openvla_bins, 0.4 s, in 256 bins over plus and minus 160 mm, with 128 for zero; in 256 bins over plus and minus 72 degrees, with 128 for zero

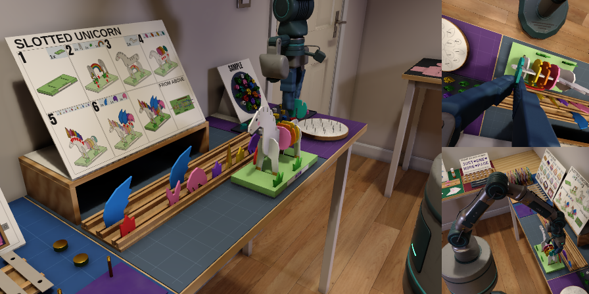R 183 -113 998, 3 93 37, -60 31 -74, 3. Base. Camera 471, 0 -91 -41

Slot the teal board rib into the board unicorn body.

127 133 129 129 129 127 0 128 128 128
